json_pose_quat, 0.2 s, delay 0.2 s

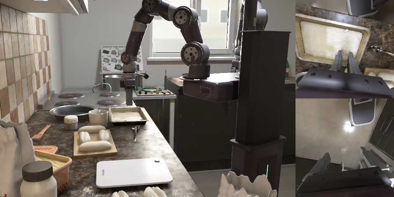R 253 -329 172, 1 -1 -100, -1 100 -1, 94. L 351 359 101, 0 1 -100, -92 38 0, 20. Base. Camera -895 1025 407, 83 -52 -20, -53 -85 0
{"right": {"position": [0.253, -0.329, 0.172], "rotation": [0.004, -0.004, 1.000, -0.007], "gripper": 0.094}, "left": {"position": [0.351, 0.359, 0.101], "rotation": [0.002, -0.555, 0.832, 0.001], "gripper": 0.020}, "base": [0.000, 0.000, 0.000]}

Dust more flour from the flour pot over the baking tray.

{"left": {"position": [0.350, 0.382, 0.103], "rotation": [0.003, -0.555, 0.832, 0.001], "gripper": 0.035}}
